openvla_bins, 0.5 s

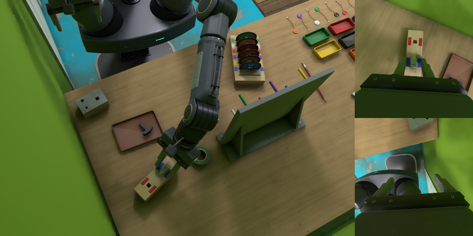R -296 -290 915, -5 39 92, -95 28 -17, 110. L -37 148 893, -43 68 59, -71 -66 24, 39. Camera 946, 5 -39 -92

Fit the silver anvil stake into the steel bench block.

128 128 128 128 128 128 255 128 128 128 128 128 128 0
